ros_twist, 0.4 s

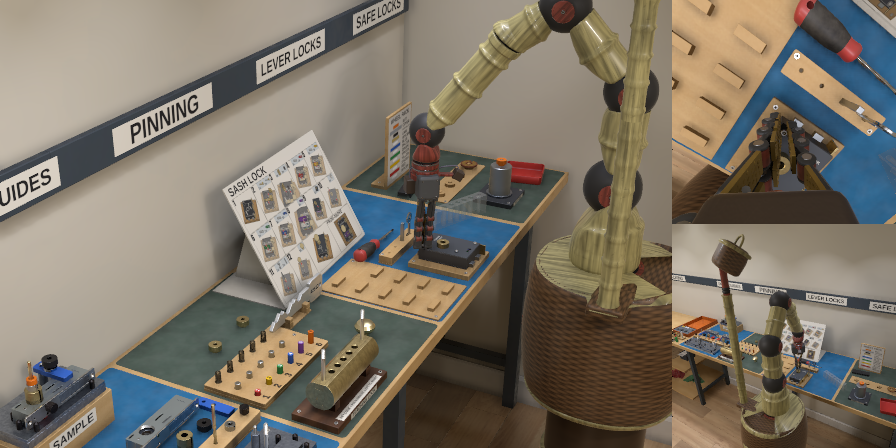R 449 89 65, 0 1 -100, 62 -78 -1, 7. Base. Camera -401 2091 1137, 43 -79 -43, -88 -48 0

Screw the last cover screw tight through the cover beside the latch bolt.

twist: {linear: {x: 0.002, y: -0.013, z: 0.000}, angular: {x: -0.01, y: 0.02, z: -2.20}}
gripper: {position: 0.000}
cmd_vel: {linear: {x: 0.000, y: 0.000}, angular: {z: 0.000}}
